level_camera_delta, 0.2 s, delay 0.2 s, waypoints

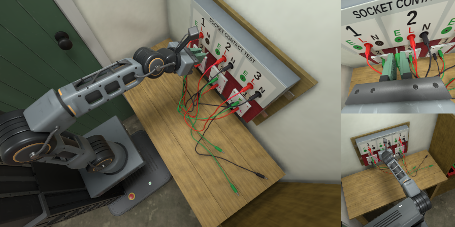R 61 456 379, 77 45 45, 51 -1 -86, 12. Base. Camera 1541, -7 93 36, 100 7 0

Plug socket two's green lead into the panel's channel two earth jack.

R524507506499503505489
